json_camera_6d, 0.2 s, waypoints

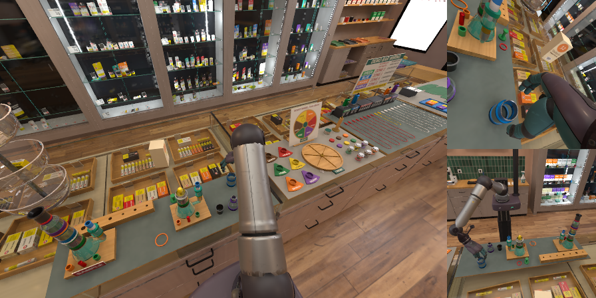R 45 118 989, 0 74 67, -99 -7 8, 72, tips 15 3 124, 24 90 125, 6 91 125, -10 40 66, -22 39 59. Base. Camera 866, 0 -75 -67
{"arm": {"position": [0.045, 0.118, 0.989], "rotation": [-0.107, 0.664, -0.740, -0.994, -0.073, 0.078], "gripper": 0.072, "thumb": [0.015, 0.003, 0.124], "index": [0.024, 0.090, 0.125], "middle": [0.006, 0.091, 0.125], "ring": [-0.010, 0.040, 0.066], "little": [-0.022, 0.039, 0.059]}, "base": [0.000, 0.000, 0.000]}

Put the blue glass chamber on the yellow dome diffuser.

{"arm": {"position": [0.045, 0.132, 1.000], "rotation": [-0.098, 0.664, -0.741, -0.995, -0.060, 0.077], "gripper": 0.072, "thumb": [0.015, 0.004, 0.124], "index": [0.024, 0.090, 0.125], "middle": [0.006, 0.091, 0.125], "ring": [-0.010, 0.040, 0.066], "little": [-0.022, 0.039, 0.059]}, "base": [0.000, 0.000, 0.000]}
